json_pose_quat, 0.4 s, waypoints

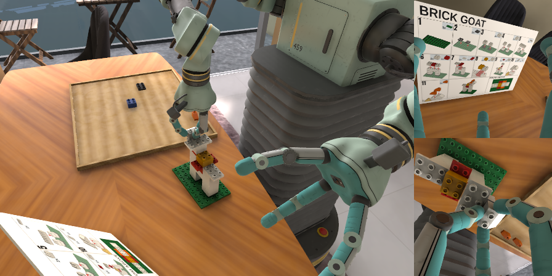R 476 37 901, 0 -3 -100, 7 -100 3, 22, tips 0 -7 146, 21 12 146, -22 13 146. L 539 398 1049, 92 -2 -39, 30 -57 76, 142, tips 0 82 147, 71 -41 147, -71 -41 147. Base. Camera 718 524 1345, -38 -66 -65, -88 47 4
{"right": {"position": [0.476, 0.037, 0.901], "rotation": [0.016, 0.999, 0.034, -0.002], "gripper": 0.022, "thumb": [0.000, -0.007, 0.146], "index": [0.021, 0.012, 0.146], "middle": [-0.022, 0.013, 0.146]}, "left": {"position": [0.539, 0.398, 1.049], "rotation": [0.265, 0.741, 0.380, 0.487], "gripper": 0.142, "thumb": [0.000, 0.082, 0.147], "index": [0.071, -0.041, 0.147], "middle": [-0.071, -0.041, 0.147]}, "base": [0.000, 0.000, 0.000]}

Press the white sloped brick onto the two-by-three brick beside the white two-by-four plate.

{"right": {"position": [0.475, 0.038, 0.897], "gripper": 0.007, "thumb": [0.000, -0.004, 0.145], "index": [0.011, 0.009, 0.142], "middle": [-0.012, 0.010, 0.143]}, "left": {"position": [0.539, 0.399, 1.049]}}
